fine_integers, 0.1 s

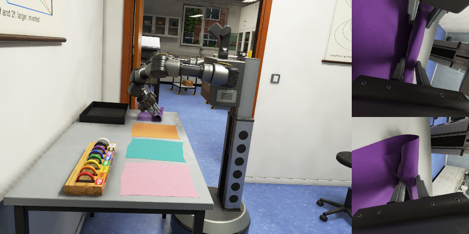R 437 -69 34, -66 24 -71, -72 2 69, 26. L 441 30 34, -68 -21 -71, -73 3 69, 25. Base. Camera 510 1767 464, -11 -96 -25, -99 9 9
43697,-6863,3389,17288,-19512,-9518,2609,44140,2985,3444,17554,-16572,-4957,2543,0,0,0

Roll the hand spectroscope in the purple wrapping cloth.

43810,-6905,2973,18026,-20099,-8841,2117,44164,3129,2966,17991,-17139,-4344,2083,-4,0,-2
